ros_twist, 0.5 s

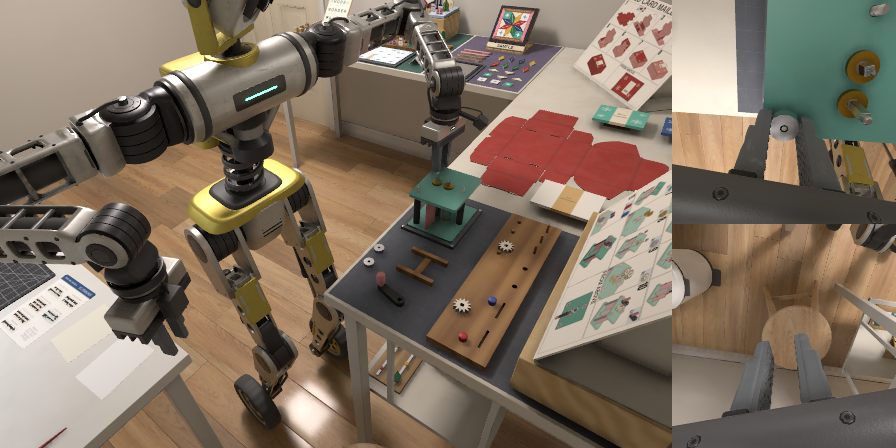R 301 -358 194, 0 0 -100, -50 87 0, 20. L 279 364 124, 0 -1 -100, -2 -100 1, 22. Base. Camera 763 -420 715, -57 50 -65, 71 70 -8

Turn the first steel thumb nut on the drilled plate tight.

right_twist: {linear: {x: 0.000, y: 0.000, z: 0.000}, angular: {x: 0.00, y: 0.00, z: 0.00}}
right_gripper: {position: 0.020}
left_twist: {linear: {x: 0.000, y: 0.001, z: 0.000}, angular: {x: 0.00, y: -0.01, z: -0.65}}
left_gripper: {position: 0.000}
cmd_vel: {linear: {x: 0.000, y: 0.000}, angular: {z: 0.000}}
